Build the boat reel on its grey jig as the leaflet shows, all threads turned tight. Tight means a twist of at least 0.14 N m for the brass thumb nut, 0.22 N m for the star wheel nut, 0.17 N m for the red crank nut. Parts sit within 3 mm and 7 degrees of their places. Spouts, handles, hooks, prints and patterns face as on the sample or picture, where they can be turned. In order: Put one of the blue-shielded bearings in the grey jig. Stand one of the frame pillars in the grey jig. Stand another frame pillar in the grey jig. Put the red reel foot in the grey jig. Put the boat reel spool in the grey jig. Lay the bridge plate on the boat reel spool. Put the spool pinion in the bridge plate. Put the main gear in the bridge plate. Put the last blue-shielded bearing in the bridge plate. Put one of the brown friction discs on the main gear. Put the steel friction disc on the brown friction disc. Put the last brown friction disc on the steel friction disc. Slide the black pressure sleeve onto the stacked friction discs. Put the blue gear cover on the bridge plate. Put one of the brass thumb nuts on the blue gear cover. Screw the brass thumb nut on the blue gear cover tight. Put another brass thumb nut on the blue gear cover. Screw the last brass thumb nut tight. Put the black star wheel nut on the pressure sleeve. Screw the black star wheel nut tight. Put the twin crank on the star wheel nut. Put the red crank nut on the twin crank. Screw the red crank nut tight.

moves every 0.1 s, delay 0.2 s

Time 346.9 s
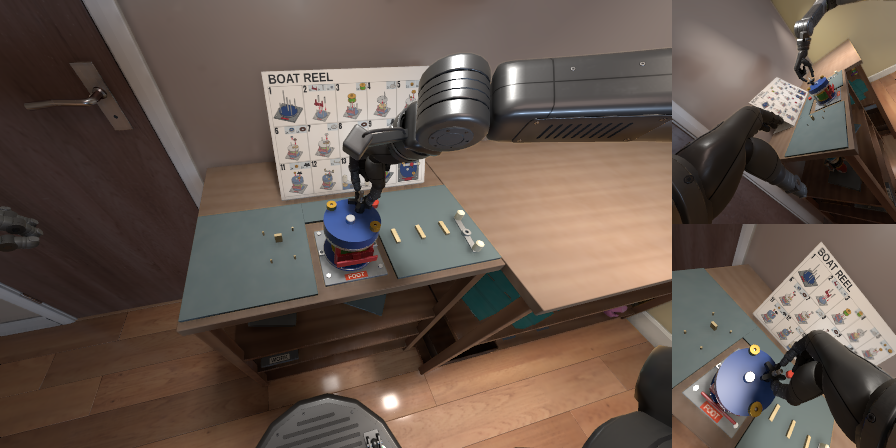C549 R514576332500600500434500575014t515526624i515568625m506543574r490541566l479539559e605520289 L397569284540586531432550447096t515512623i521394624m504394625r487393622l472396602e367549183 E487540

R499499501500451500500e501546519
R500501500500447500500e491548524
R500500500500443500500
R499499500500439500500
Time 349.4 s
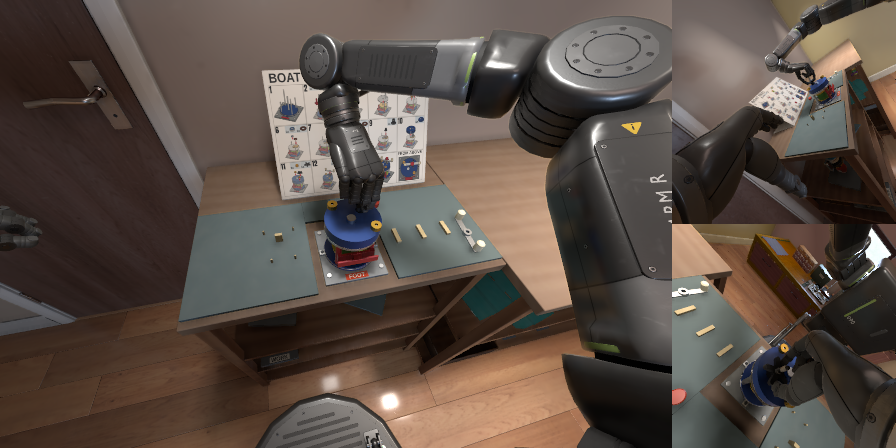C549 R513580331500600500546500411015t514525624i515567625m506543574r490541566l479539559e560523310 L398569283540586531431550447096t515512623i521394624m504394625r487393622l472396602e368549183 E487540

R501500501500536500500t501502500i500497499
R501499501500548500500t502507497i501490496m500500498r500500498l500500498e526498495
R502500502500556500500t503515495i503482494m500500497r500500497e539504494
R502499502500558500500t503518494i503481494m500500497l501500497e548511493
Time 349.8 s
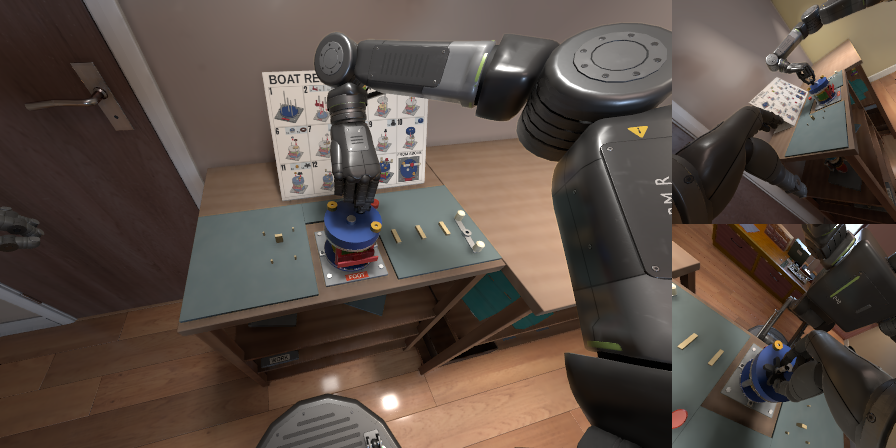C549 R513580331500600500497500400007t514530624i516563624m506543573r490541565l479539558e566523309 L398569283540586531432550447096t515512623i521394624m504394625r487393622l472396602e368549183 E487540

R503498501500557501500t503518494i503482494m500500497r500500497e555519491
R503498501501558501500t503518494i502482494m500500497r500500497l501501497
R503498501501558500500t503519494m500500497
R503498500500558500500t504518494i502482493m500500497r500500497l500500498e545493474
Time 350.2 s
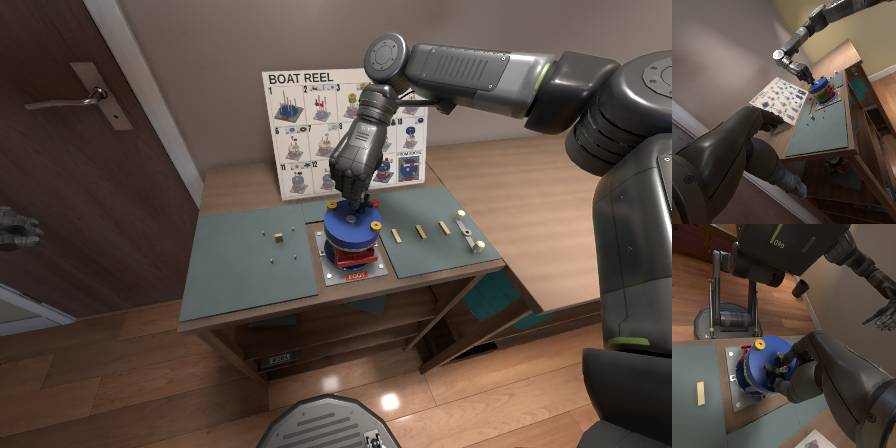C549 R513580332501600500428501430005t514532623i516561625m506543569r490540561l479540555e585528305 L397569283540586531431550447096t515512623i521394624m504394625r487393622l472396602e367549183 E487540

R503499500500558501500m500500497l500500498
R503499500501558501500m500500497r500500497l500500498e535481468
R503499499501554501500
R503498498501549500500m500501498r499501498l500501499e509465473
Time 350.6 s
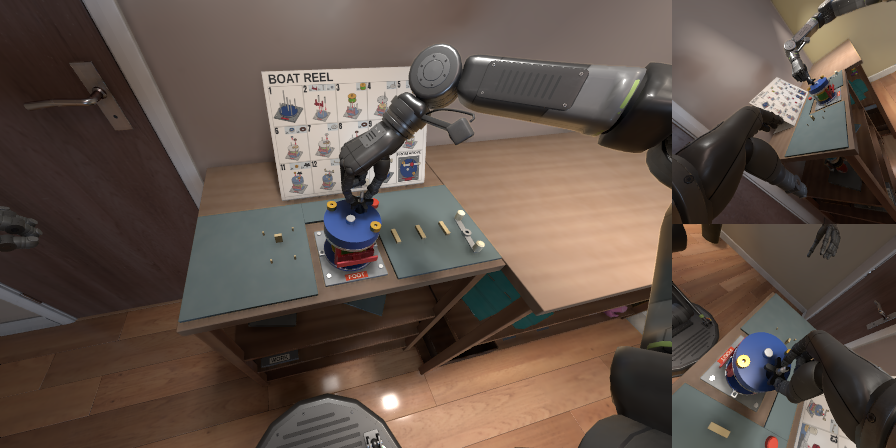C549 R514581333501600500400501490005t514532624i516561625m506543565r491540559l479540553e600525295 L397569284540586531432550447096t515512623i521394624m504394625r487393622l472396602e367549183 E487540

R502498498500546500500
R502498498501541500500e487451476
R501499497501537500500m500501499r500501499l500501499
R501499497501535500500e474457483
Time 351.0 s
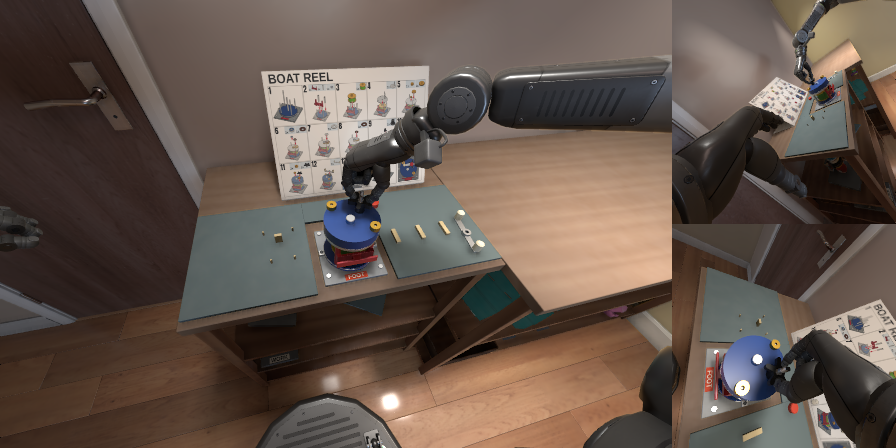C549 R514581333500600500416500555006t513532624i516561625m507544563r490541557l478541552e601511286 L397569284540586531431550447096t515512623i521394624m504394625r487393622l472396602e367549183 E487540

R501499497500535500500e478472490
R501499497500536500500r500501499e485488499
R501499497500538499500e488499508
R501499497501544499500e485507519
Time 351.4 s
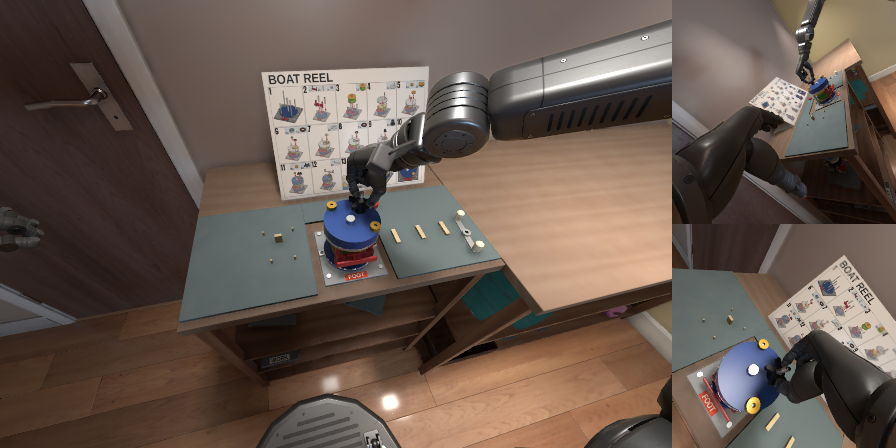C549 R515581332499600499451500587006t513532623i515561625m507545563r490542556l478542551e593499281 L397569284540587531431550447096t515512623i521394624m504394625r487393622l472396602e367549183 E487540

R501499497501550499500e479513528
R500499497501549499500e475516531
R500499497500543499500e472512526
R500498497500538499500
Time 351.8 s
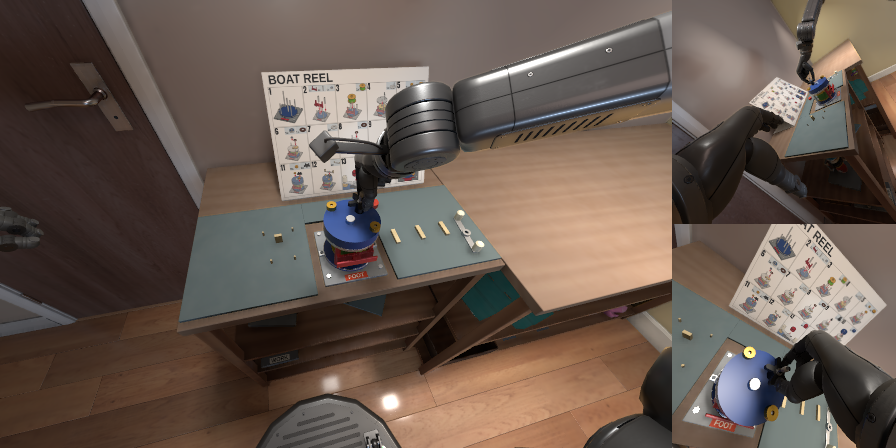C549 R515581332499600500503500600006t513532623i515561625m507545563r490543556l478542551e587503290 L397569284540587531431550447096t515512623i521394624m504394625r487393622l472396602e367549183 E487540

R500498497500536499500
R499499497500536499500
R499498498500537500500t506518494
R499498498500537500500e465496506
